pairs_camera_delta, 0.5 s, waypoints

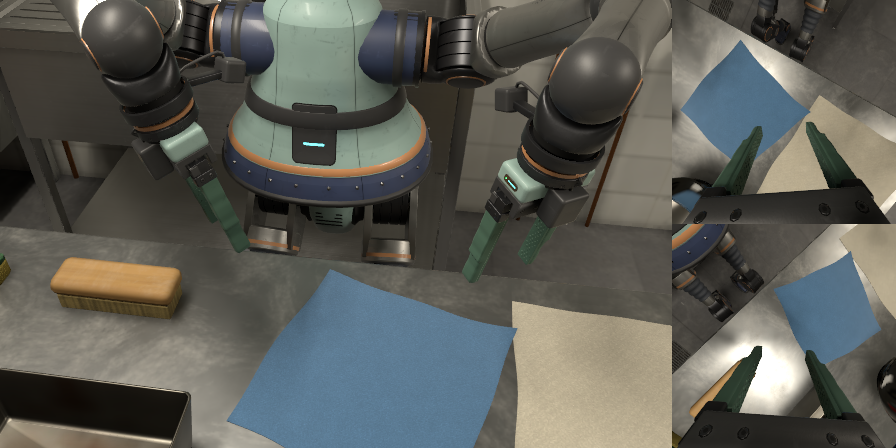R -123 1 693, 28 72 63, 52 44 -73, 63. L 176 39 662, -13 67 73, 90 -24 37, 64. Camera 608, 0 -76 -65

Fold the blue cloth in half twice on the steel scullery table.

R: position x=+55 y=+66 z=+23 rotation rx=+6.3 ry=+37.1 rz=+15.7 grip=-6 | L: position x=-25 y=+85 z=+0 rotation rx=+6.6 ry=-22.0 rz=-14.3 grip=-7
